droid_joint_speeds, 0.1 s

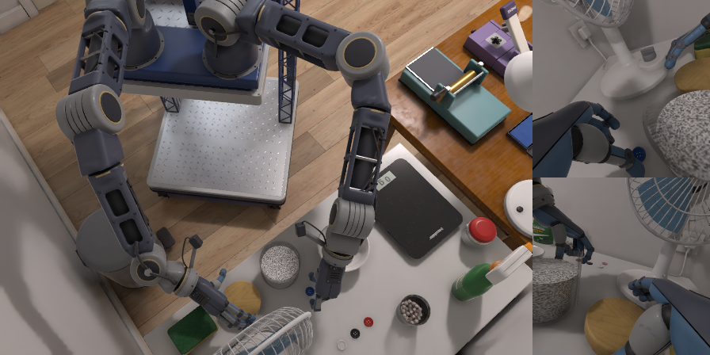R joints -9 74 21 58 -115 -37 110, 815 243 879, -28 59 -76, 76 62 20, 81, tips 13 -26 94, 17 104 94, 3 105 95, -10 105 93. L joints -111 -79 -111 80 -62 32 11, 783 402 890, 3 -31 -95, -99 -12 1, 30, tips 9 -11 103, 13 -69 92, 5 -38 62, -9 -34 56. Torso joints 558. Camera 973 353 1900, -40 -8 -91, -13 99 -3

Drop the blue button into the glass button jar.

[0.00, 0.01, 0.00, -0.01, 0.00, 0.00, -0.01, 0.00, 0.000, 0.000, 0.000, 0.000, 0.000, 0.000, 0.000, 0.000, 0.000, 0.000, 0.000, 0.000, -0.02, 0.00, -0.09, 0.02, 0.04, -0.09, -0.02, 0.59, -0.002, -0.007, -0.011, 0.000, 0.000, 0.000, 0.000, 0.000, 0.000, 0.000, 0.000, 0.000, 0.005]
